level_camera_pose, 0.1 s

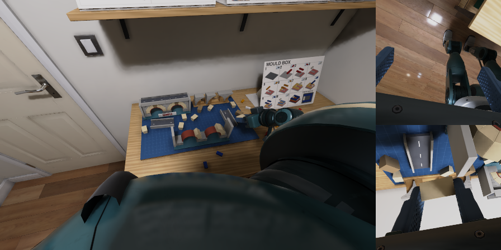R 258 437 407, -30 70 65, -91 1 -42, 39. L -390 216 31, 0 100 0, 90 0 44, 110. Base. Head -26 50. Camera 1408, 0 77 64, 100 0 0
R565609352470570565409501458039 L403554258500600500590500544110 B500500500 E500500

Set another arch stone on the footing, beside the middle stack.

R558604351465581548420501440035 L402554258 E500499
